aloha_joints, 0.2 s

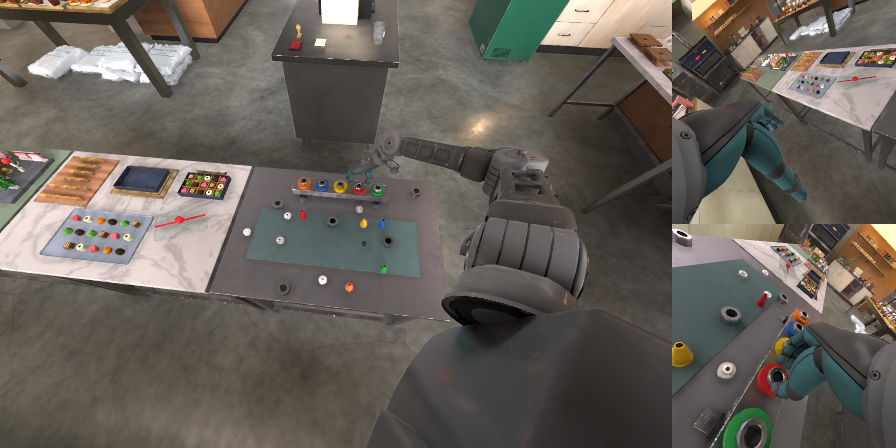R joints -25 67 7 77 109 -45 -65, 403 -606 86, 0 0 -100, 89 46 0, 30, tips 15 24 125, 24 69 125, 7 70 125, -10 40 66. L joints 50 50 -26 114 51 -98 35, 553 292 437, 0 0 -100, -100 0 0, 96, tips 15 12 123, 21 -106 124, 4 -106 125, -13 -107 122. Torso joints 498. Base. Head -60 62. Camera 193 -56 819, 24 -41 -88, -86 -50 0
[0.869, 0.871, -0.449, 1.986, 0.888, -1.711, 0.607, 1.00, 0.015, 0.012, 0.123, 0.021, -0.106, 0.124, 0.004, -0.106, 0.125, -0.013, -0.107, 0.122, -0.432, 1.169, 0.131, 1.340, 1.895, -0.785, -1.128, 0.31, 0.015, 0.024, 0.125, 0.024, 0.069, 0.125, 0.007, 0.070, 0.125, -0.010, 0.040, 0.066, 0.498, 0.000, 0.000, 0.000, -1.042, 1.080]

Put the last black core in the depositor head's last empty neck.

[0.869, 0.871, -0.449, 1.986, 0.888, -1.711, 0.607, 1.00, 0.015, 0.012, 0.123, 0.021, -0.106, 0.124, 0.004, -0.106, 0.125, -0.012, -0.107, 0.122, -0.501, 1.186, 0.187, 1.381, 1.894, -0.767, -1.087, 0.31, 0.015, 0.025, 0.125, 0.024, 0.069, 0.125, 0.007, 0.069, 0.125, -0.010, 0.040, 0.065, 0.498, 0.000, 0.000, 0.000, -1.041, 1.080]
